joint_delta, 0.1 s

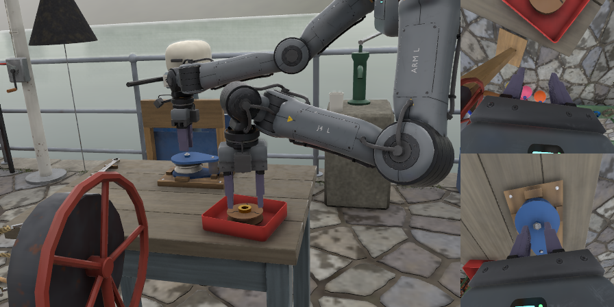R joints 45 -9 -1 41 53 -82 135, 633 -212 114, 2 -1 -100, -3 -100 0, 30. L joints 0 25 -31 116 61 -114 75, 360 236 133, 0 0 -100, -99 -17 0, 50. Torso joints 614. Base. Camera 190 1068 507, 22 -93 -30, -98 -21 -6

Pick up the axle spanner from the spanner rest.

R450538405635489418341500 L501500499501500499501500 T499 B500500500
